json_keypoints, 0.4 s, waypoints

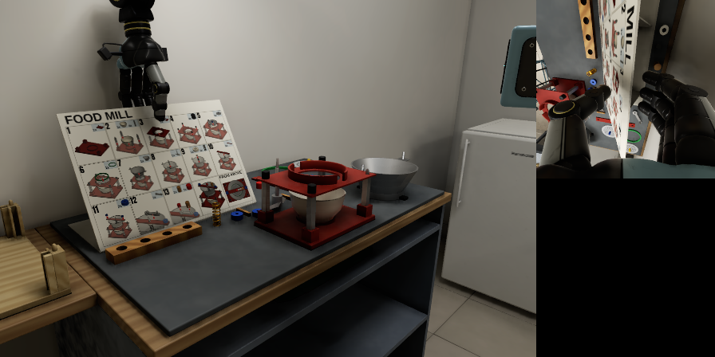R 900 16 262, -16 5 -99, 94 -29 -17, 49, tips 0 -37 176, 30 36 178, 0 35 179, -30 35 178. Base. Camera 175 722 393, 47 -83 -29, -87 -50 0
{"arm": {"points": [920.0, 10.4, 380.0, 867.8, 26.2, 267.7, 932.8, 6.6, 255.9], "thumb": [0.0, -37.5, 175.8], "index": [30.3, 35.5, 177.9], "middle": [0.0, 34.7, 178.6], "ring": [-30.3, 35.4, 178.1]}, "base": [0.0, 0.0, 0.000]}

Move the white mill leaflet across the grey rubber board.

{"arm": {"points": [917.7, 10.2, 374.1, 868.4, 25.2, 261.2, 928.1, 7.2, 250.5], "thumb": [0.0, -34.0, 175.8], "index": [30.3, 32.5, 177.9], "middle": [0.0, 30.2, 177.6], "ring": [-30.3, 31.9, 178.1]}}
